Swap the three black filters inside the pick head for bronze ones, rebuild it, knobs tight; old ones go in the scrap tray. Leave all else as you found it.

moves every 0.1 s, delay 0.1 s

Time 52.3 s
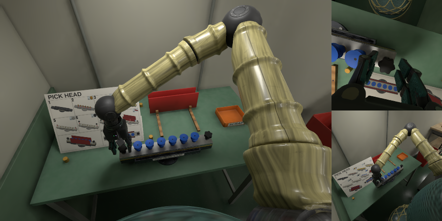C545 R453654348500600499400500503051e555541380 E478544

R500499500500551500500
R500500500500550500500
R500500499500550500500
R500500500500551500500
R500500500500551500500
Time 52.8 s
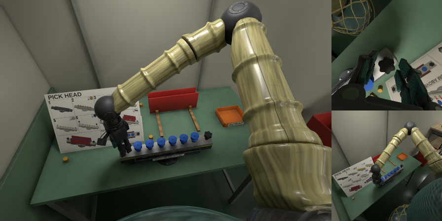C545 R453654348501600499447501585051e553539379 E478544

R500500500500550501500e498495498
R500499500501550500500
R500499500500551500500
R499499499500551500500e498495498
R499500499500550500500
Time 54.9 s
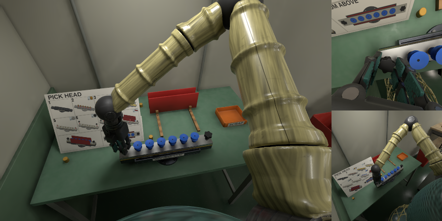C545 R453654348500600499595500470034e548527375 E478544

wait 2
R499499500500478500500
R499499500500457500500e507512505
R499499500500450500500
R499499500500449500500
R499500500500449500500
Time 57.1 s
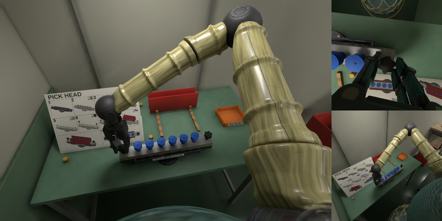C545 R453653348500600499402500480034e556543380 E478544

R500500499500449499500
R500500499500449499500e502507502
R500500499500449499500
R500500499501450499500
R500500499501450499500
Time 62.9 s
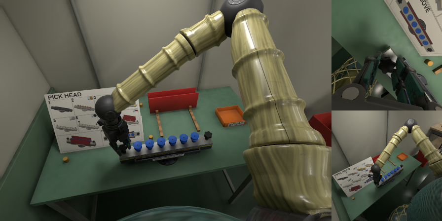C545 R453653348500600499555501584035e552534378 E478544

R500500499500449500500
R500500499500448500500
R500500499500449500500
R499500499500449500500e503509503
R500500499500449500500
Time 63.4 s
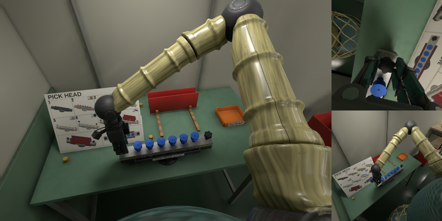C545 R453653348500600499461501592035e554538379 E478544

R500500500500449500500
R500500500500449499500e502507502
R500500500500449500500
R500500500500450500500
R499500500500450499500
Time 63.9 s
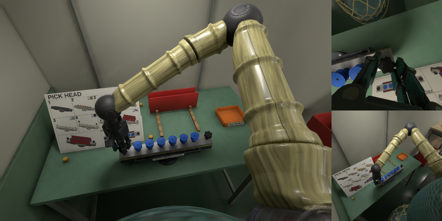C545 R453653348500600499402500519035e555541380 E478544

R499500500500449499500e503507503
R499500500500449499500
R499500500500449499500
R499500500501449500500
R499500500501449500500
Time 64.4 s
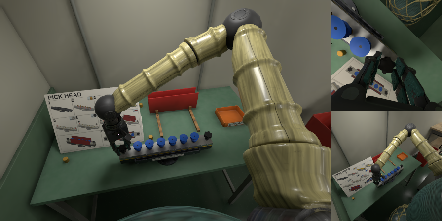C545 R453653348500600499430499429035e557544381 E478544

R499500500500450500500e501505501
R499500500500450500500
R499500500501449500500
R499500499501460500500e501504501
R499500499500478500516
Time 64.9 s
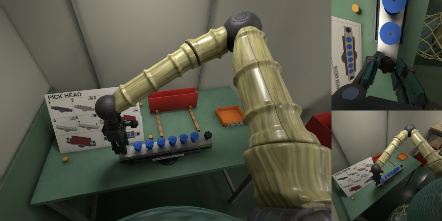C545 R453653348500600499513499401035e558547381 E478544

R499500499500490500500
R500500500501497500500
hold
hold
R500500500500513500500
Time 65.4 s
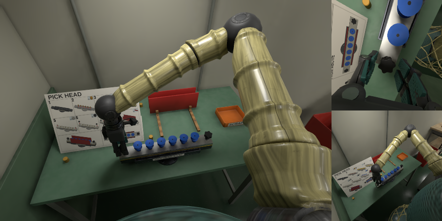C545 R453653348500600499522499402051e558547381 E478544

R499500499500534500500
R499499499500546500500
R500499500500549500500e498498499
R500500500500549500500
R500500500500549501500
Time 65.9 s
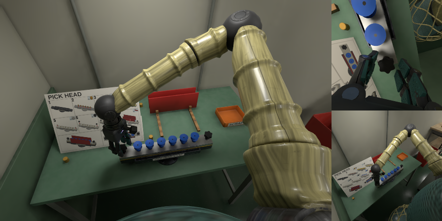C545 R453653348501600499444500417051e556545381 E478544

R499500500500549500500
R500499500500549500500
R500500500500549500500e498497499
R500500499500549500500
R500500499500549500500
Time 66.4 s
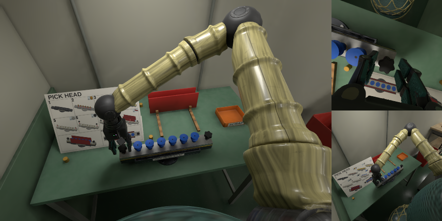C545 R453653348501600499400501497051e555542380 E478544

R500499500500549500500e499496499
R499499500500550500500
R500500500500550500500
R500500499501549500500
R500500499501549500500e499496499
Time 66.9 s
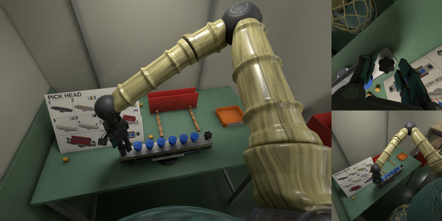C545 R453653348501600499440501580051e553539379 E478544

R499500499500549500500
R500500500500549501500
R500499501500549501500
R500499500500549500500
R500500499500549500500
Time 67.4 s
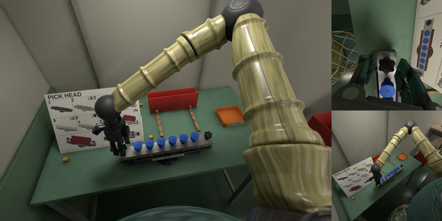C545 R453653348500600499530501595051e552535378 E478544

R499500499500549500500
R500500500500549500500
R500499500500549500500e496493497
R500499500500549500500
R500500500500549500500
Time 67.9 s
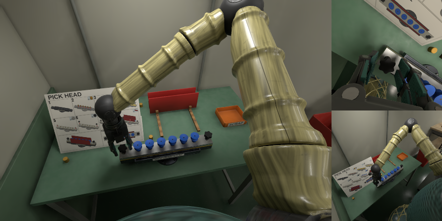C545 R453653348500600499595500531051e550531377 E478544

R500500500500549500500
R499500499500546500500e495492497
R499499499500532500500
R500500500500516500460
R500500500500506500460
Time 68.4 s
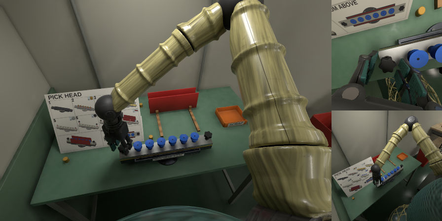C545 R453653348500600499593500463048e548527375 E478544

R500500500500501500460
R499500500501500500490
R499500500501500500490
R500500500500500500490
hold
hold
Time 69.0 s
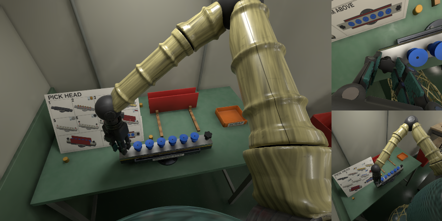C545 R453653348500600499592500462034e548527375 E478544

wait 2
R499500500500478500500
R499500500500456500500
R499500500500450500500e507513505
R499500500500449500500
R499500500500449500500
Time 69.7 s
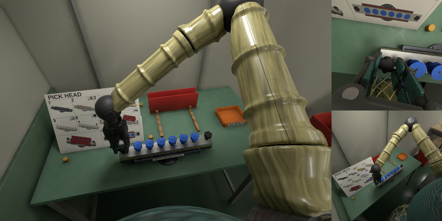C545 R453653348500600499598500522034e550531377 E478544

R499500500500449500500
R499500500500449499500
R499500500500449499500e504510504
R499500500500449500500
R499500500500448500500
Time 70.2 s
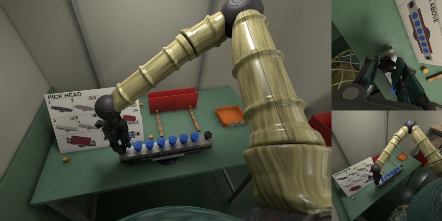C545 R453653348501600499536501593034e553536378 E478544

R499500500500448500500
R499500499500449500500
R499500499500449500500e503508503
R499500499500449500500
R499500499500449500500
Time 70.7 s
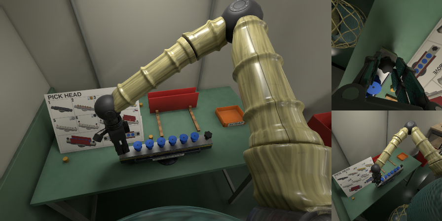C545 R453653348501600499442501582034e554540380 E478544

R499500499500449500500e503508502
R499500499500449500500
R499500499500449500500
R499500499500449499500
R499500499500450499500e502507502
